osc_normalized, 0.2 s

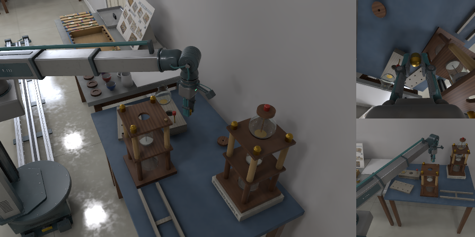R 739 -570 263, 0 1 -100, -88 -47 -1, 22. Camera 297 -1339 1011, 34 66 -67, 89 -46 -1

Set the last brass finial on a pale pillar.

[-0.210, -0.075, 0.185, 0.000, 0.000, 0.000, 0.74]
